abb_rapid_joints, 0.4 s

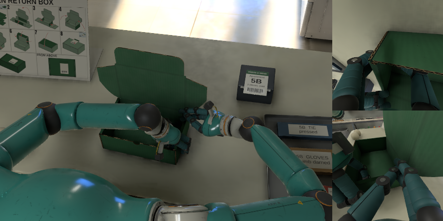R joints 57 70 -41 101 136 -36 14, 541 -122 97, 25 91 -34, 97 -26 2, 0, tips 0 23 142, 12 23 157, -12 11 153. L joints 90 22 -63 99 47 -86 -6, 481 -118 33, 32 -25 -92, 12 97 -22, 20, tips 0 19 146, 12 -18 147, -12 -18 147. Torso joints 381. Base. Camera -245 -333 1061, 63 21 -75, 25 -97 -6
T_ROB_R: MoveAbsJ [57.1,69.6,-41.0,100.7,136.4,-35.7,14.5], vmax, fine, tool0;
T_ROB_R: g_MoveTo 0.0;
T_ROB_R: Set_thumb [0.0,23.4,142.2];
T_ROB_R: Set_index [11.5,22.7,156.7];
T_ROB_R: Set_middle [-11.5,11.1,153.0];
T_ROB_L: MoveAbsJ [90.0,21.9,-62.5,99.2,47.5,-86.4,-6.2], vmax, fine, tool0;
T_ROB_L: g_MoveTo 19.6;
T_ROB_L: Set_thumb [0.0,18.9,145.8];
T_ROB_L: Set_index [11.5,-17.8,146.8];
T_ROB_L: Set_middle [-11.5,-17.9,147.1];
Set_torso [380.7];
Set_base [0.0,0.0,0.0];

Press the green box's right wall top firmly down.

T_ROB_R: MoveAbsJ [57.5,70.7,-41.4,101.5,136.2,-36.1,16.3], vmax, fine, tool0;
T_ROB_R: Set_thumb [0.0,31.3,136.1];
T_ROB_R: Set_index [11.5,17.9,156.9];
T_ROB_R: Set_middle [-11.5,-7.1,146.5];
T_ROB_L: MoveAbsJ [90.1,21.9,-62.5,99.2,47.5,-86.4,-6.2], vmax, fine, tool0;
T_ROB_L: g_MoveTo 27.8;
T_ROB_L: Set_thumb [0.0,22.3,145.8];
T_ROB_L: Set_index [11.5,-21.2,146.8];
T_ROB_L: Set_middle [-11.5,-21.3,147.1];
